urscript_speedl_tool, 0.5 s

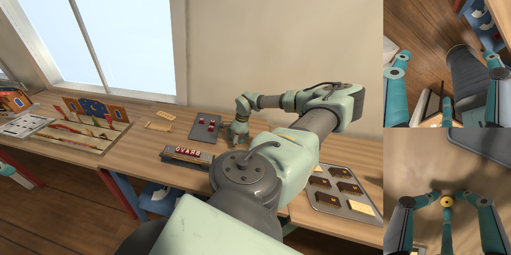R 233 540 537, 0 100 0, 43 0 90, 38, tips 0 -27 146, 24 13 147, -24 13 147. L -394 237 85, 0 100 0, 46 0 89, 142, tips 0 82 147, 71 -41 147, -71 -41 147. Base. Head -62 39. Camera 555, 0 64 77, 100 0 0

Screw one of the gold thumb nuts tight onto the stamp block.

speedl(in_tool([0.000, 0.000, 0.000, 0.00, 0.00, 0.00]), a=5) # right
rq_move(214) # right
set_thumb([0.000, 0.015, -0.001]) # right
set_index([-0.016, -0.009, 0.000]) # right
set_middle([0.015, -0.009, 0.000]) # right
speedl(in_tool([0.000, 0.000, 0.000, 0.00, 0.00, 0.00]), a=5) # left
rq_move(0) # left
set_thumb([0.000, 0.000, 0.000]) # left
set_index([0.000, 0.000, 0.000]) # left
set_middle([0.000, 0.000, 0.000]) # left
set_base([0.000, 0.000, 0.000])
set_head([0.00, 0.00])
